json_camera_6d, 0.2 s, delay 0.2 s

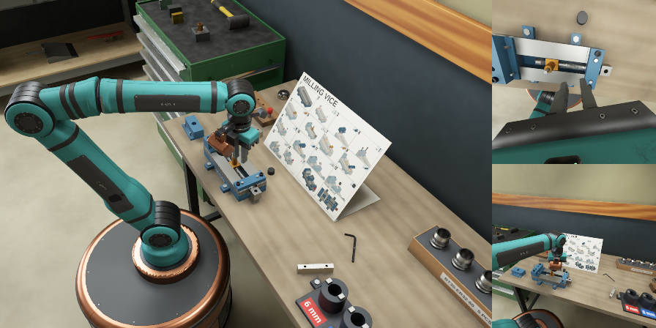R -19 -23 1302, -1 72 69, 77 45 -46, 23. Camera 1842, 1 -72 -70
{"arm": {"position": [-0.019, -0.023, 1.302], "rotation": [0.640, -0.530, 0.556, 0.768, 0.448, -0.458], "gripper": 0.023}}

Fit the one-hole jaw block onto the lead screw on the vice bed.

{"arm": {"position": [-0.042, -0.101, 1.367], "rotation": [0.591, -0.561, 0.579, 0.807, 0.416, -0.420], "gripper": 0.056}}
